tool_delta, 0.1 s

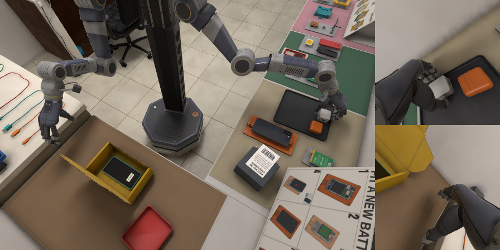R -532 672 378, -4 99 -14, -23 -14 -96, 96, tips 15 -12 123, 21 106 124, 4 106 125, -13 107 122, -28 104 102. L 587 763 480, 0 100 0, -91 0 41, 58, tips 15 -10 124, 21 -83 126, 4 -83 125, -12 -84 122, -28 -86 109. Base. Camera 1639, -4 86 50, 100 5 0

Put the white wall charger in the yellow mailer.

R500500500500500500500 L500500500500500500498t500498500i500502500m500502500r500502500l500502500
